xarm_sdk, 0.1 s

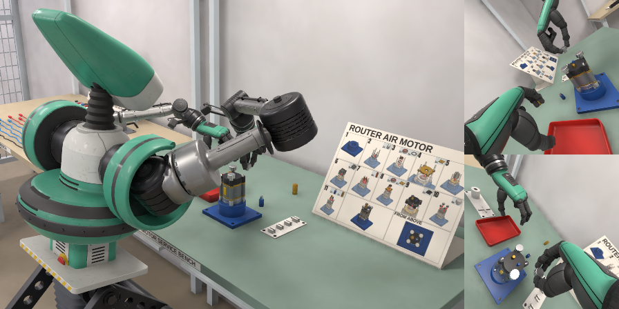R 482 -46 183, -1 -1 -100, 94 34 -2, 13, tips 15 32 124, 23 60 126, 6 61 125, -10 42 56, -22 42 51. L 567 145 121, 15 -31 -94, -37 87 -34, 68, tips 15 -5 125, 24 -88 125, 6 -88 125, -10 -40 66, -22 -39 60. Base. Camera -512 -1039 722, 64 68 -34, 73 -68 1
right.set_servo_cartesian([482.0, -46.1, 183.1, -179.0, 0.4, 110.0])
right.set_gripper_position(118)
right.move_thumb(14.5, 31.9, 123.6)
right.move_index(23.4, 59.8, 125.5)
right.move_middle(6.3, 60.7, 124.8)
right.move_ring(-10.1, 42.2, 55.9)
right.move_little(-22.1, 41.7, 50.6)
left.set_servo_cartesian([567.2, 144.6, 121.2, -160.0, 0.8, -156.8])
left.set_gripper_position(602)
left.move_thumb(14.6, -5.2, 124.6)
left.move_index(24.2, -88.2, 125.4)
left.move_middle(6.1, -88.2, 125.5)
left.move_ring(-9.9, -40.1, 65.9)
left.move_little(-21.6, -39.0, 59.8)
base.move(0.0, 0.0, 0.0)

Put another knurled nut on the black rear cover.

right.set_servo_cartesian([495.1, -21.9, 177.8, -179.7, 0.5, 108.5])
right.set_gripper_position(0)
right.move_thumb(16.1, 46.8, 118.7)
right.move_index(21.8, 50.7, 122.6)
right.move_middle(6.0, 53.7, 121.9)
right.move_ring(-10.2, 42.4, 55.8)
right.move_little(-21.4, 41.7, 51.4)
left.set_servo_cartesian([567.1, 144.1, 121.2, -159.9, 0.8, -156.8])
left.set_gripper_position(603)
left.move_thumb(14.7, -4.4, 124.6)
left.move_index(24.2, -88.3, 125.4)
left.move_middle(6.1, -88.4, 125.5)
left.move_ring(-9.9, -40.2, 66.0)
left.move_little(-21.4, -39.0, 59.8)
base.move(0.0, -0.1, 0.0)
